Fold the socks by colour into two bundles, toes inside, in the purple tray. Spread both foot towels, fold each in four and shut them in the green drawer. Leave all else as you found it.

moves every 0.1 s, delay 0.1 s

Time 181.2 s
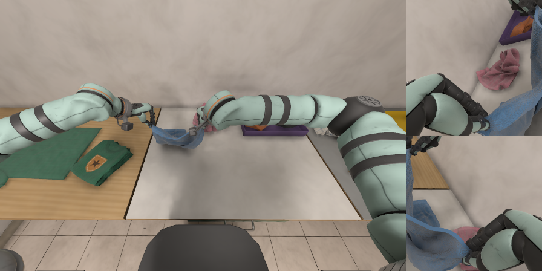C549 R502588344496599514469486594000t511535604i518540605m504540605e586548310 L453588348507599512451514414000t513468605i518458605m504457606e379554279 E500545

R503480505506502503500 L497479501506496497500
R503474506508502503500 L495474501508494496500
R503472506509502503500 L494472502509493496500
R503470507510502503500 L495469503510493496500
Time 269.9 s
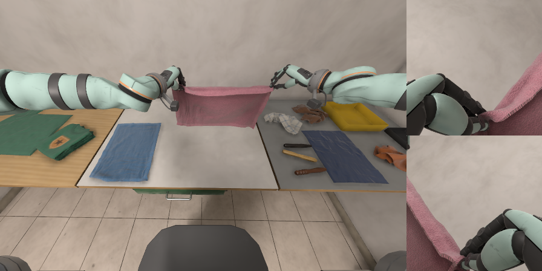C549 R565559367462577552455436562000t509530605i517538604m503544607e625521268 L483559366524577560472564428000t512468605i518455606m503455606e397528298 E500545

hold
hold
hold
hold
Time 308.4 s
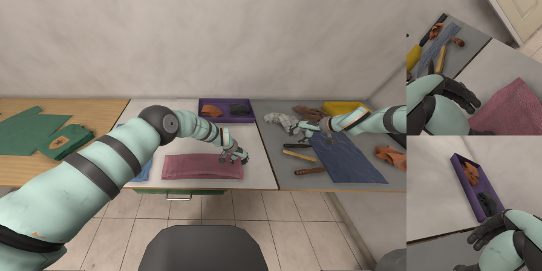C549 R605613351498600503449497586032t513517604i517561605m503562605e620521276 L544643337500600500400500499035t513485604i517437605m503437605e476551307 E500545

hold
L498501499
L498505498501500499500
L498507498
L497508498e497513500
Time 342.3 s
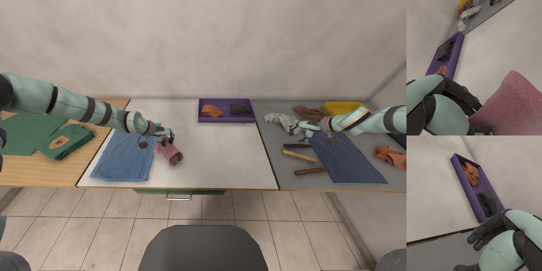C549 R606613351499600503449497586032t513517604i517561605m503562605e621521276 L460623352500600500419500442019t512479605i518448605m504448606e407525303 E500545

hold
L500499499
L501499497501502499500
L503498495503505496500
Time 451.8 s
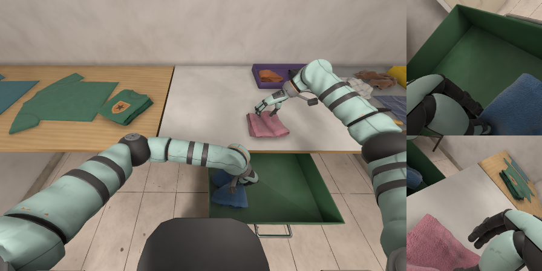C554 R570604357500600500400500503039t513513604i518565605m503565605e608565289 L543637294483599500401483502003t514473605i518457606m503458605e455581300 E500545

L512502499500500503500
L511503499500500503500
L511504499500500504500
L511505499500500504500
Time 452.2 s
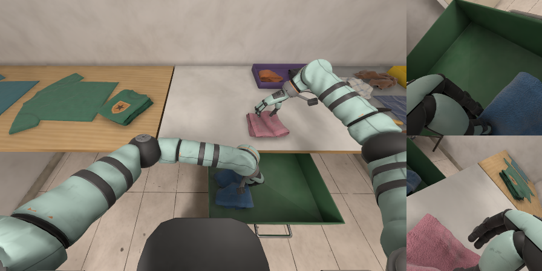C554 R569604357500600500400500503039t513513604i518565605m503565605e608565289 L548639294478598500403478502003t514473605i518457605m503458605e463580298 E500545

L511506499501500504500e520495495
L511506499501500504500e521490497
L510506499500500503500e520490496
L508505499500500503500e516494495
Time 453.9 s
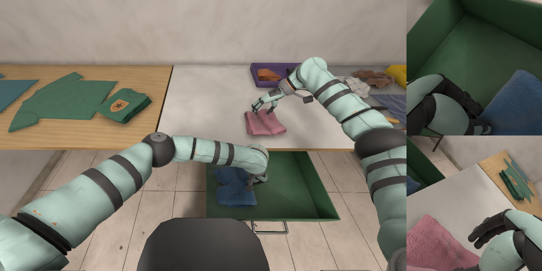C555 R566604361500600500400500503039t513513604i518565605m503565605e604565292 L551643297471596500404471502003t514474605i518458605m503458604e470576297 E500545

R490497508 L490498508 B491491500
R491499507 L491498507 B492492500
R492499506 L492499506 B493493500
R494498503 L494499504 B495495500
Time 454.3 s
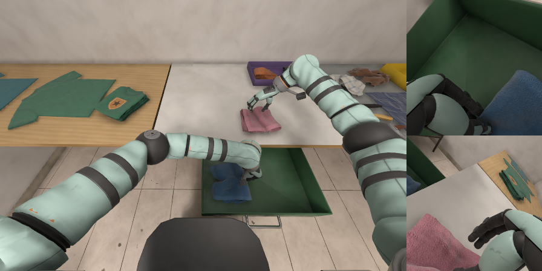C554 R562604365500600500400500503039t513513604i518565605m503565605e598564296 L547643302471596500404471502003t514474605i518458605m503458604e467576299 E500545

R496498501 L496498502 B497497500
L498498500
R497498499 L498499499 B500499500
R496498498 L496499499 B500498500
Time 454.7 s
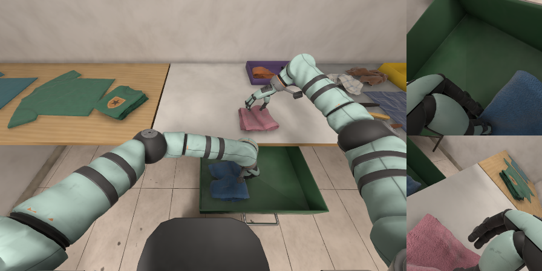C554 R561604366500600500400500503039t513513604i518565605m503565605e597564297 L546643302471596500404471502003t514474605i518458605m503458604e466576300 E500545

R496498498 L495498499 B500497500
R496498498 L495498498 B500495500
R494498498 L494498498 B500494500
R492498499 L493499499 B500493500
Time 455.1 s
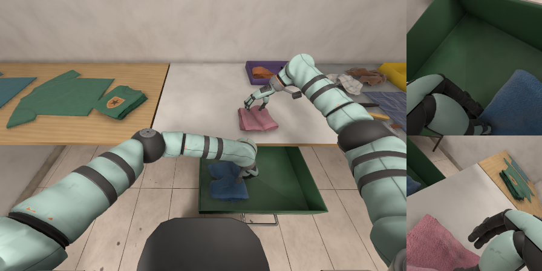C555 R559604366500600500400500503039t513513604i518565605m503565605e597564297 L544643302471596500404471502003t514474605i518458605m503458604e464575300 E500545

R490498499 L491499499 B500492500
R489498499 L489498499 B500491500
R489498498 L488498499 B500490500
R488498498 L488498500 B500488500
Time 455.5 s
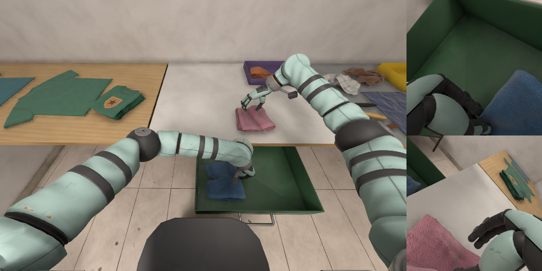C555 R555604366500600500400500503039t513513604i518565605m503565605e596565298 L540643302471596500404471502003t514474605i518458605m503458604e460576302 E500545

R487498498 L488498499 B500487500
R487498499 L486499499 B500487500
R486498499 L485499499 B500487500
R484498498 L484498499 B500486500
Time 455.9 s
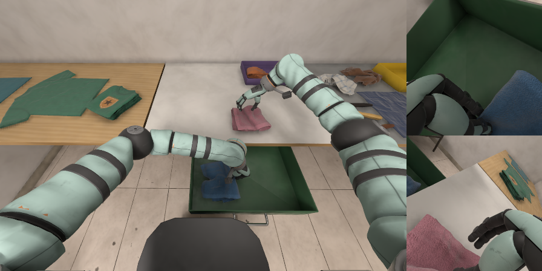C555 R550604366500600500400500503039t513513604i518565605m503565605e594565299 L534644302471596501404471502003t514474605i518458605m503458604e454575303 E500545

R483498498 L483498499 B500485500
R484499499 L484499499 B500484500
R484498499 L484499499 B500484500
R483498498 L483499499 B500484500
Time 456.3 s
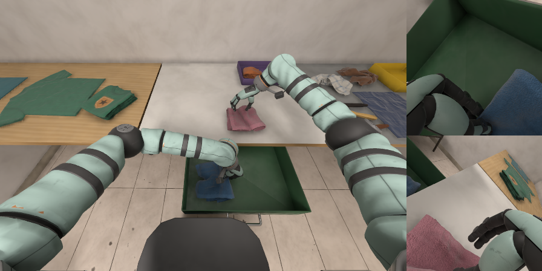C555 R543604366500600500400500503039t513513604i518565605m503565605e591565300 L528643302471596500404471502003t514474605i518458605m503458604e448575304 E500545

R482498498 L482499499 B500484500
R482498499 L483498499 B500484500
R482498499 L483498499 B500483500
R483498498 L482499499 B500483500
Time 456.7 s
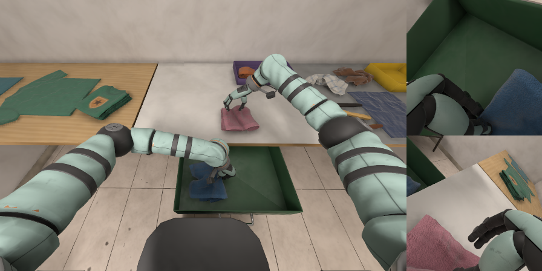C555 R535604366500600500400500503039t513513604i518565605m503565605e587566302 L520643303471596501404471502003t514474605i518458605m503458604e441575304 E500545

R483498498 L483499499 B500484500
R483498499 L483498499 B500484500
R483498499 L483498499 B500484500
R484499498 L484499499 B500484500
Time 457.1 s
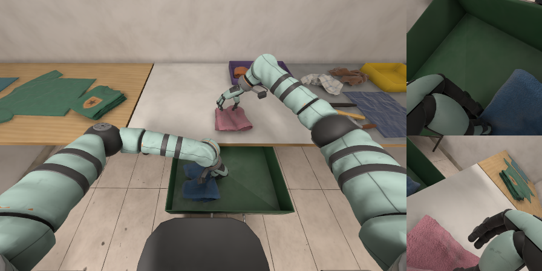C555 R528604366500600500400500503039t513513604i518565605m503565605e583566303 L513643303471596500404471502003t514474605i518458605m503458604e433574304 E500545

R485499498 L485499499 B500485499
R485498499 L486499499 B500486500
R486498499 L486499499 B500486500
R486498498 L486498499 B500487500
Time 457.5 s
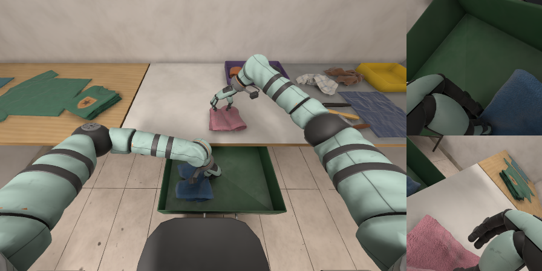C555 R521604366500600500400500503039t513513604i518565605m503565605e579566304 L506644303471596501404471502003t514474605i518458605m503458604e427573303 E500545

R488498498 L487498499 B500488500
R489498499 L488499499 B500489500
R489499499 L490499499 B500490500
R490499498e491496502 L490498499 B500491500
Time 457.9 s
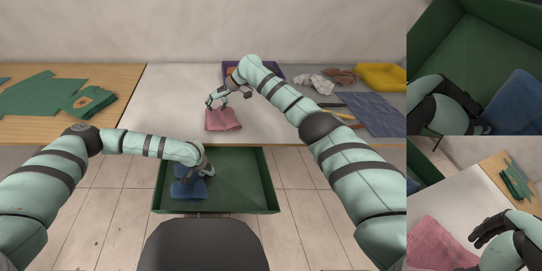C555 R516604366500600500400500503039t513513604i518565605m503565605e575565305 L501644303471596500404471502003t514474605i518458605m503458604e422572302 E500545

R491498498e493495502 L491498499 B500492500
R493497498 L492499499 B500493500
R494499499 L494500499 B500494500
R495498499 L495499499 B500495500
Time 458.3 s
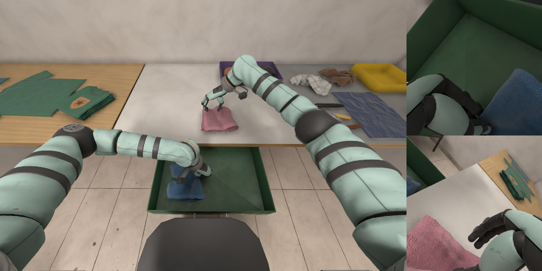C554 R513604366500600500400500503039t513513604i518565605m503565605e573564306 L497644303471596500404471502003t514474605i518458605m503458604e419572301 E500545

R496498499 L496498499 B500496500
hold
R499498498 L499499499
L499499499
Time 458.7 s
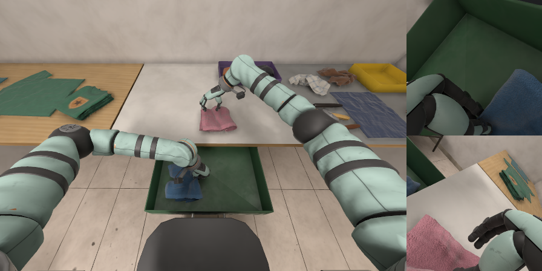C554 R511604366500600500400500503039t513513604i518565605m503565605e572564306 L496644303471596500404471502003t514474605i518458605m503458604e417572301 E500545

hold
hold
hold
L504496499500500500500
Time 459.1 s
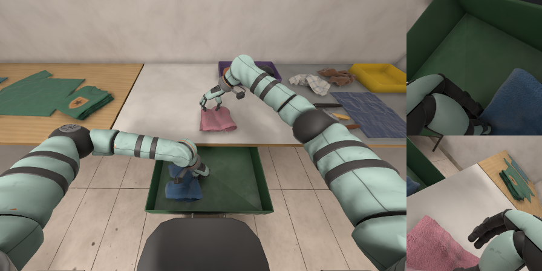C554 R511604366500600500400500503039t513513604i518565605m503565605e572564306 L496644303471596500404471502003t514474605i518458605m503458604e418572301 E500545

L508494499500500499500
L511493499500500498500
L512492499500500498500
L513491499501500498500
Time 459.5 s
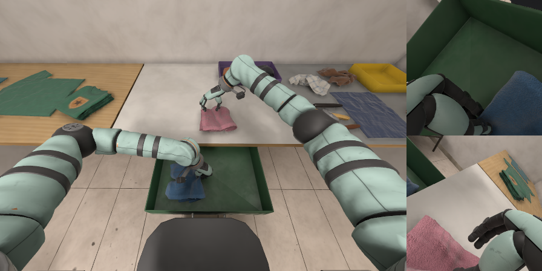C554 R511604366500600500400500503039t513513604i518565605m503565605e572564306 L501641303473596500404473502003t514473605i518458605m503458604e420572302 E500545

L514492499501500498500
L514494499
L514496499500500499500
L515497499
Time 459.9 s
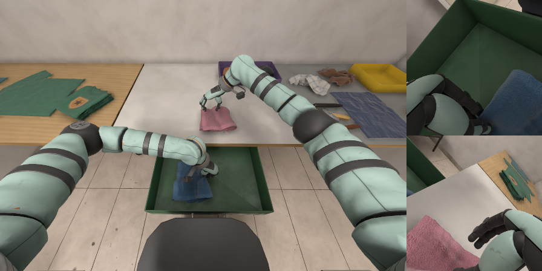C554 R511604366500600500400500503039t513513604i518565605m503565605e572564306 L507639303476597501403476502003t514473605i518458605m503458604e425572303 E500545

L516498499
L516499499
L517500499
L517500499
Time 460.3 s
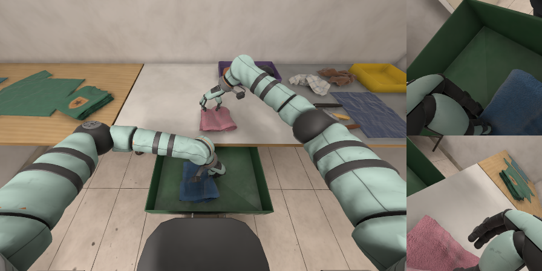C554 R511604366500600500400500503039t513513604i518565605m503565605e572564306 L514639303476597500403476502003t514473605i518458605m503458604e432573304 E500545

L517501499
L517501499
L516500499
L514500499
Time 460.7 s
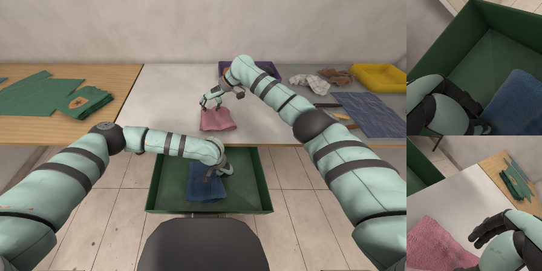C554 R511604366500600500400500503039t513513604i518565605m503565605e572564306 L522640303476597501403476502003t514473605i518458605m503458604e439574305 E500545

L511500499
L506499499
hold
hold
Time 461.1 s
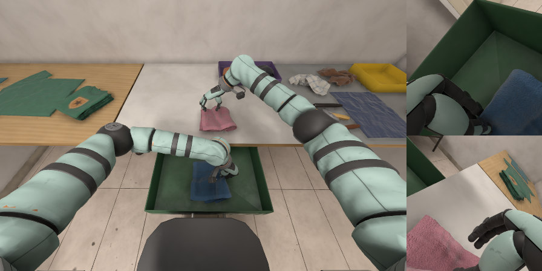C554 R511604366500600500400500503039t513513604i518565605m503565605e572564306 L525641303476597501403476502003t514473605i518458605m503458604e442574304 E500545

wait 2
L504502499500500501500
L509506499500500502500
L511508499500500502500
L510509499500500502500
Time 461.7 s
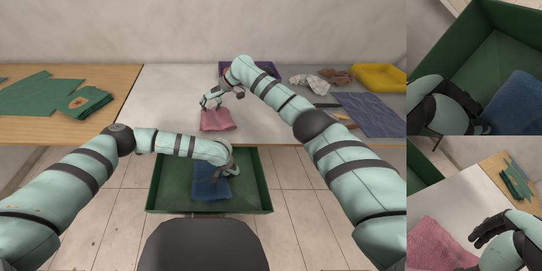C554 R511604366500600500400500503039t513513604i518565605m503565605e572564306 L527643303474597500403474502003t514473605i518458605m503458604e447576304 E500545

L507508498501500502500
L505506498501500502500
L503505499500500502500
L503504499
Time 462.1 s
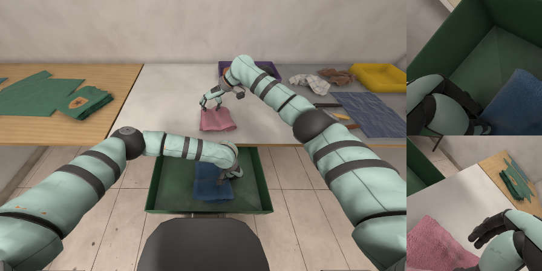C554 R511604366500600500400500503039t513513604i518565605m503565605e572564306 L530647302471596501404471502003t514474605i518458605m503458604e451577303 E500545

L503504499500500501500
L502503499
L500501499501500501500
hold
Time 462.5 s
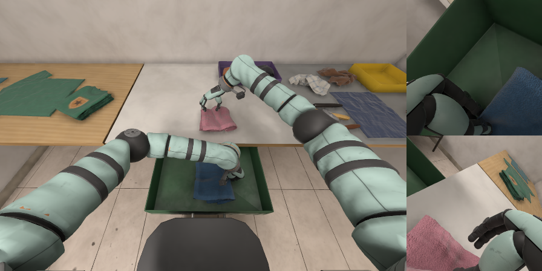C554 R511604366500600500400500503039t513513604i518565605m503565605e572564306 L532649302470595501405470502003t514474605i518458605m503458604e453578302 E500545

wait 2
Lt505455474i497527483
L500498499500500499500t503467485i498516492m501503497
Lt500495497i500491500m500485501
L500498499500500499500t499518499i500476501m500475501
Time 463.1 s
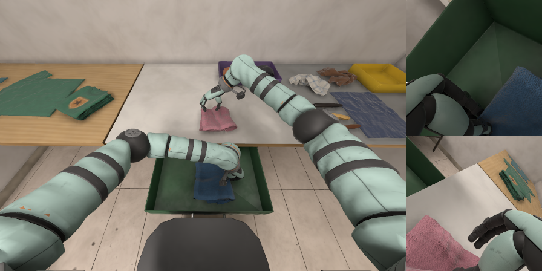C554 R511604366500600500400500503039t513513604i518565605m503565605e572564306 L532649302470595501405470502004t514473606i518457606m503457605e453578302 E500545

L500498499500500498500t498523499i499472499m500472500
Lt499525498i499473497
L500497499500500498500t500511499i500487498m500491499
Lt500502500i500497500m500498500
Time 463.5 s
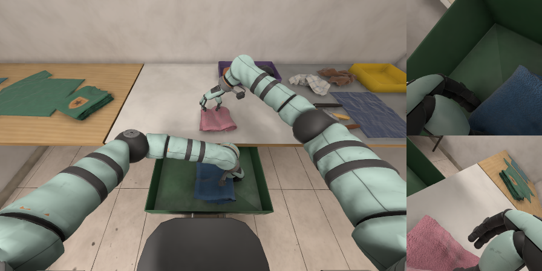C554 R511604366500600500400500503039t513513604i518565605m503565605e572564306 L532649302472596501404472502053t513494604i517428605m503428605e452579302 E500545

L500498499500500498500
L500498499
L500497499500500499500
L500497499500500498500
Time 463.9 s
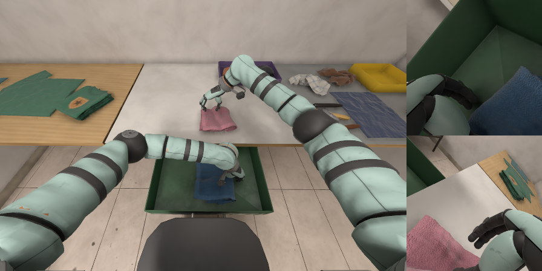C554 R511604366500600500400500503039t513513604i518565605m503565605e572564306 L532648302475597501403475502054t512494605i518428605m503428605e451579302 E500545

L500496499
L499495499500500499500
L500494499500500499500
L500493499500500499500
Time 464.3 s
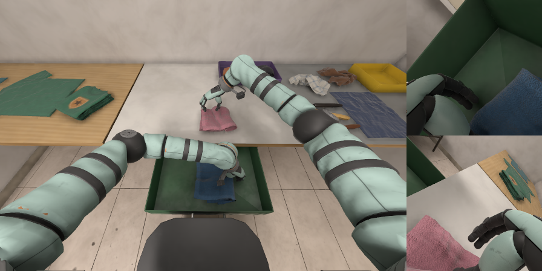C554 R511604366500600500400500503039t513513604i518565605m503565605e572564306 L532647302477597501403477502053t512494605i518428605m503428605e450579302 E500545

L500492499500500499500
L500492499500500498500
L500493499
L500494499
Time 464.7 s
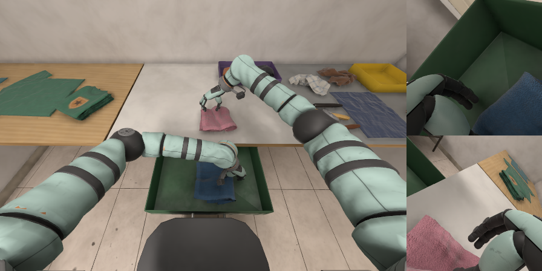C554 R511604366500600500400500503039t513513604i518565605m503565605e572564306 L533644302479598500402479502053t512494605i518428605m503428605e449578303 E500545

L500495499
hold
hold
hold
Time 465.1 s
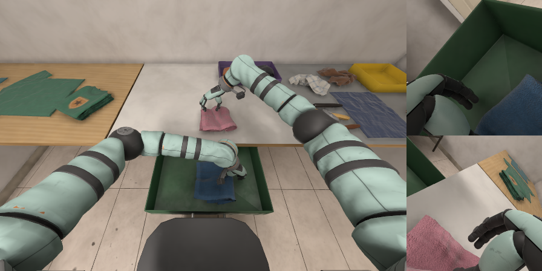C554 R511604366500600500400500503039t513513604i518565605m503565605e572564306 L533643302479598500402479502053t512494605i518428605m503428605e449577303 E500545

R510496491t500505500i500495500m500495500 L495497502500500499500t500495500i500505500m500506500
R521493482 L490494505500500498500t500489500i500511500m500511500
R529491478m500495500 L487492507500500498500t500489500i500512500m500512500
R533490476t500504500i500496500m500496500 L486492508500500498500t500489500i500511500m500507500
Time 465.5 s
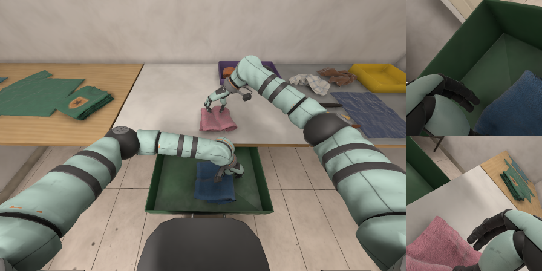C554 R519602360500600501400500503031t513517604i518561605m503561605e584566303 L529641304481598500402481502037t512486605i518436605m503437605e444576304 E500545

R533490473i500497500 L485492508500500498500t500497500i500505500m500505500
R531490472i500498500 L484492508500501497500t500496500i500503500m500503500
R526492470t501515496i500490498m500494498 L483494508500501497500t500496499i500503499
R520495468t500501500i500499500m500498500 L483496508500500498500t501486496i500510497m500505498
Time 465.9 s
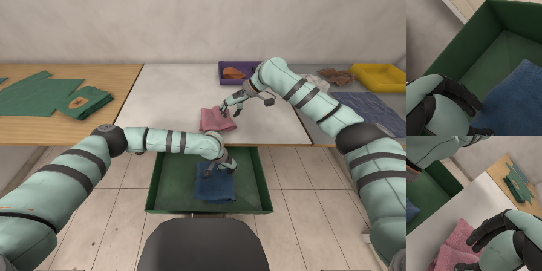C554 R533599349500600501400500503022t513522604i517557605m503557605e601566294 L523639309485599500401485503025t513480605i517442605m503442605e436575304 E500545

R515497466499500500500t501512497i500492498m500495498 L483497507500500498500t500499500i501500500m500501500
R510500463t499494502i500504501m500503501 L483498506500500497500i500498501
R508503460 L483499507500500497500
R507504457 L482500507500500497500
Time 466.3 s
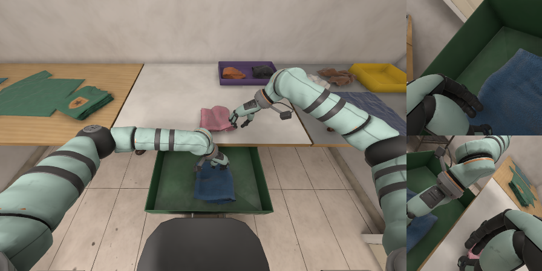C554 R538599333500600501400500503019t513524604i518555605m503556605e613566284 L516638312489599500401489503022t512478604i518443605m503443605e427575303 E500545

R507505454m500501500 L482500506500500497500i500499500
R506507454 L482500505500500497500
R505509456 L483500505500500497500
R504510459 L485500505500500497500
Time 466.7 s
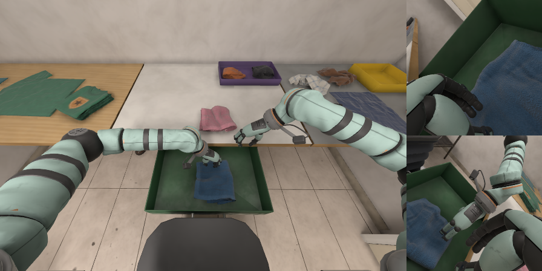C554 R541603314500600501400500504023t513521605i518557605m503557605e622566272 L508639316494600500400494503023t512479605i518443605m503443605e419576300 E500545

R503510465 L487501504500500498500
R501511470 L489501503500500498500
R495514475 L490501502
R488518479 L492501501500500499500
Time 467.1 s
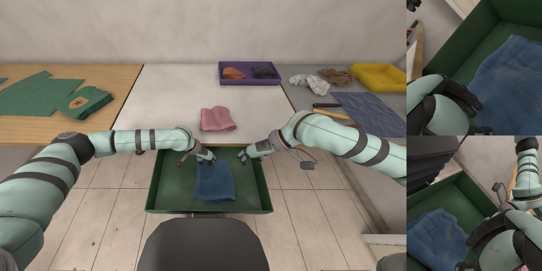C554 R541609301500600501400500503023t513521605i518557605m503557605e626567265 L503640317497600500400497503024t512479605i518443605m503443605e415576298 E500545

R478524481 L493502501500499498500
R469528482 L493503501
R463529483 L494504500500500499500
R460530485 L495504500
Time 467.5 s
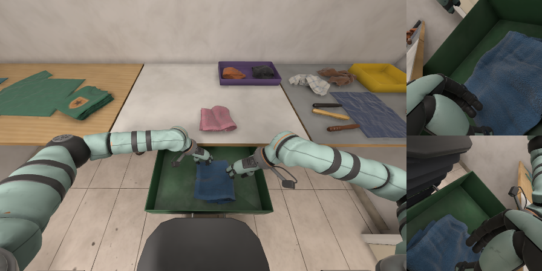C554 R529621293500600500400500503023t513521605i518557605m503557605e619581267 L501642318499600500400499502024t512479605i518443605m503443605e412578297 E500545

R462529489e467541506 L497503500500500499500
R465526492 L498502500
R469523495 L499502499
R471521497 L500502499
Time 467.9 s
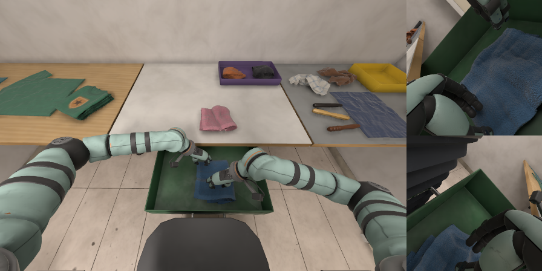C554 R513634290500600500400500503023t513521605i518557605m503557605e605596270 L500644318500600500400500502024t512479605i518443605m503443605e412579296 E500545

R473519498 L500502499
R475518498 L500501499
R478516498 L500501498
R482512498500499501500
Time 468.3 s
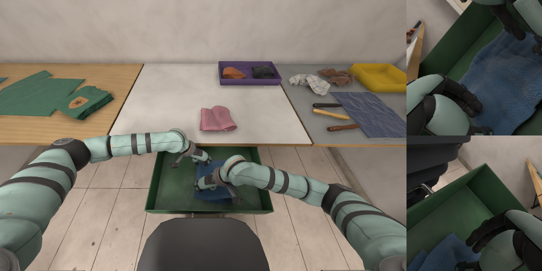C554 R502643289500600500400500503023t513521605i518557605m503557605e594603270 L500645318500600500400500502024t512479605i518443605m503443605e412579296 E500545

R489506498 L500500499
R496501499501500500500
hold
R501498499 L500498499
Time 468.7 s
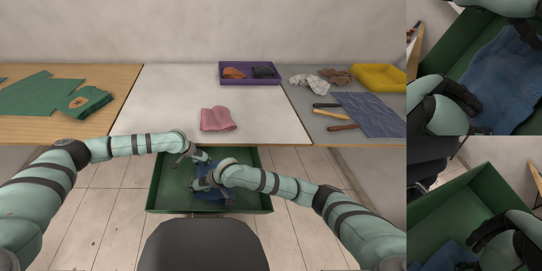C554 R499645289500600500400500502023t513521605i518557605m503557605e592605270 L500645318500600500400500502024t512479605i518443605m503443605e412580295 E500545

hold
hold
R501499500
L501498499
hold
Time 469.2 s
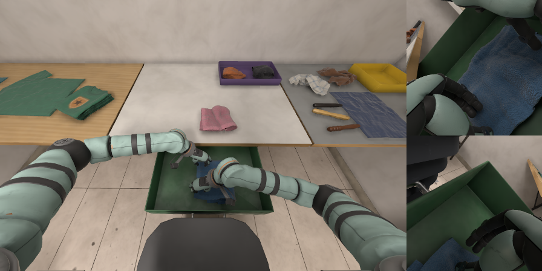C554 R499644289500600500400500502023t513521605i518557605m503557605e592605270 L500645318500600500400500502024t512479605i518443605m503443605e412579296 E500545

hold
L500499499
hold
R501501499 L500501499
R501506499 L500506499
R501510500 L499509499
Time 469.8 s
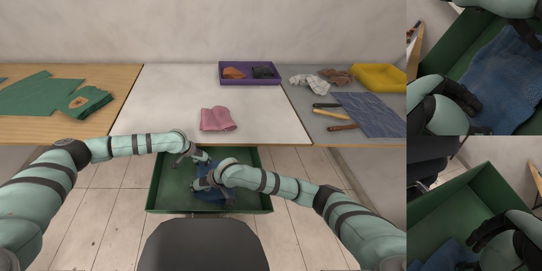C554 R500645289500600500400500502023t513521605i518557605m503557605e592605270 L500646318500600500400500502024t512479605i518443605m503443605e413580295 E500545

R501511499 L499510500
R501510499 L500508500
R500507499 L500506499
R500505499 L500505499
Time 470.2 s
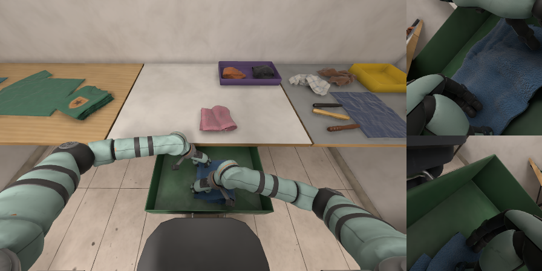C554 R500650289500600500400500502023t513521605i518557605m503557605e592606268 L500650318500600500400500502024t512479605i518443605m503443605e414583294 E500545

R500504499 L500504499
R500503499e498503497 L500503499
R500503499e498503497 L499504499m500499500
Re498501498
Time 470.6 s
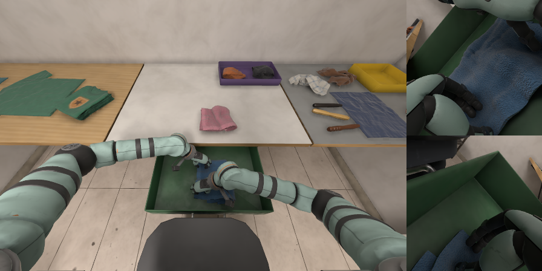C554 R500652290500600500400500502024t512521605i518557605m503557605e592607267 L500652319501600500400501502023t512479605i518443605m503443605e414584294 E500545

R500502500 L499503499
Rm500501501
Ri500501500 Lm500498501
hold
Rt501501500
Rt500506500i500496500m500495500 Lt500494500i500504500m500503501
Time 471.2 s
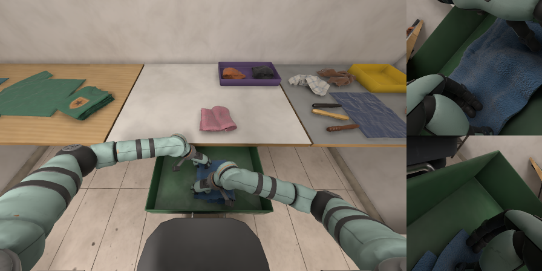C554 R500653290500600500400500502024t513521605i518557605m503557605e591608267 L500652319501600500400501502024t512479605i518443605m503443605e414584294 E500545

Lm500504501
Ri500496500m500495500 L500503499
Rt500506500i500496500m500495500 Lt500494500i500504500m500505500
Ri500496500m500495500 Lt500494500i500504501m500505500
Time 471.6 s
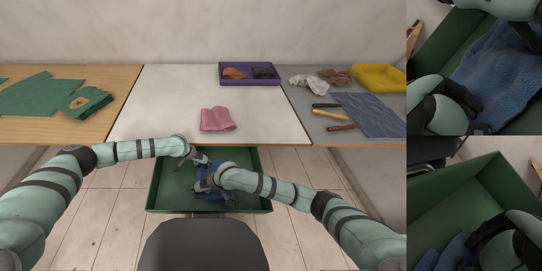C554 R500653290500600500400500502015t512524605i517553605m503552605e591608267 L501652319501600500400501502015t513474605i517446605m503447605e414584294 E500545

Rt500506500i500496500m500495500 Lt500494500m500505500
Rt500503500i500495500m500494500 L498503500t500492499i500505500m500506500
Rt500502499i500495500m500494500 Lt500492499i500507499m500506499
Ri500495500m500494500 Lt500493499i500507499m500506499
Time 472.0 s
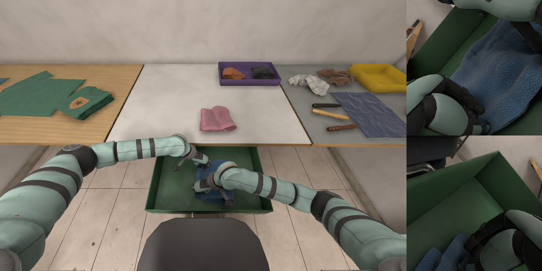C554 R500652290500600500400500502008t512526605i517548605m503546606e591608268 L501652319501600500400501502005t513469605i517450606m503452606e414584295 E500545

Ri500494500m500494499 Lt500493500i500501500m500506500
Ri500494500m500494500 Lt500498499
Ri500494499m500494500 Lt500488496i500507498m500504498
Rt501509498i500494498m500498499 Lt503472487i499518493m501510495
